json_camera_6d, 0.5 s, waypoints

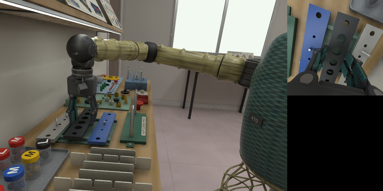R -207 77 595, -9 95 30, -100 -7 -6, 52. Base. Camera 315, 7 -95 -30
{"arm": {"position": [-0.207, 0.077, 0.595], "rotation": [0.037, 0.304, -0.952, -0.996, -0.071, -0.061], "gripper": 0.052}, "base": [0.000, 0.000, 0.000]}

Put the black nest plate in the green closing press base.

{"arm": {"position": [-0.065, -0.033, 0.631], "rotation": [-0.009, 0.303, -0.953, -0.997, -0.077, -0.015], "gripper": 0.041}, "base": [0.000, 0.000, 0.000]}
